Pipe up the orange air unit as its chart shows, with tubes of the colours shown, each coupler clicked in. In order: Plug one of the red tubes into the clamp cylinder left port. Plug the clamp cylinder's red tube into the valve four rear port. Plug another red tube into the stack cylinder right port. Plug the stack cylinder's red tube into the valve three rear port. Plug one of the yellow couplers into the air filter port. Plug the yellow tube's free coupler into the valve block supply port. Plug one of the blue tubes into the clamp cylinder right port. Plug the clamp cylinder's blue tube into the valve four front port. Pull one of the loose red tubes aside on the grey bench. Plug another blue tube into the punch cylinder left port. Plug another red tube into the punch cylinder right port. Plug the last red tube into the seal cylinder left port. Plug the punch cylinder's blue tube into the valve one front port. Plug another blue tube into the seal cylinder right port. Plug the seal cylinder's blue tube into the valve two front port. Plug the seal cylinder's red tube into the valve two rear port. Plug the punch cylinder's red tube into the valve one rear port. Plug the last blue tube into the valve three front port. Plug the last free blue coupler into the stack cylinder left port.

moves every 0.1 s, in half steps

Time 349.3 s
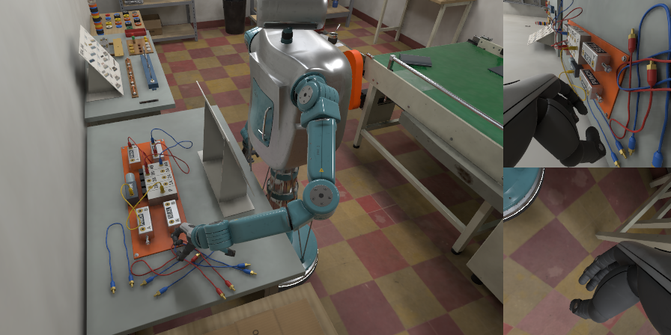C542 R504820625556570544428567486025t515527624i521567625m504567626e511701601 L438721398437574477534500406013t518473606i517433608m506456574e540664398

hold
hold
hold
hold
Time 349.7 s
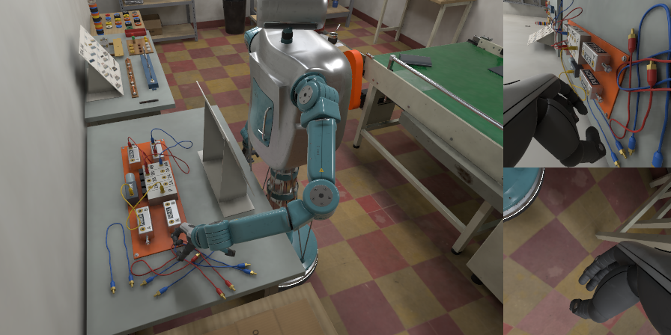C542 R504820625556570544428567486025t515527624i521567625m504567626e511701601 L438721398437574477534500406013t518473606i517433608m506456574e540664398

hold
hold
hold
hold
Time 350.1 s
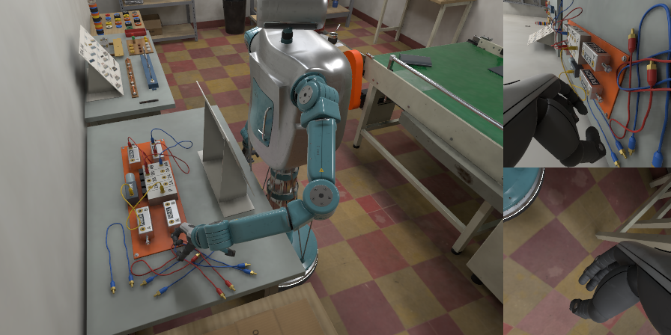C542 R504820625556570544428567486025t515527624i521567625m504567626e511701601 L438721398437574477534500406013t518473606i517433608m506456574e540664398

hold
hold
hold
hold
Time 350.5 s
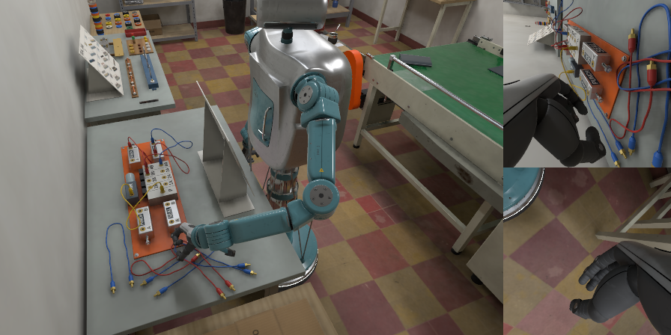C542 R504820625556570544428567486025t515527624i521567625m504567626e511701601 L438721398437574477534500406013t518473606i517433608m506456574e540664398

hold
hold
hold
hold
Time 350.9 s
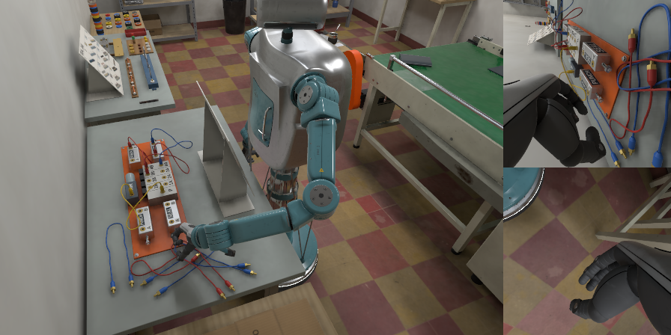C542 R504820625556570544428567486025t515527624i521567625m504567626e511701601 L438721398437574477534500406013t518473606i517433608m506456574e540664398

hold
hold
hold
hold
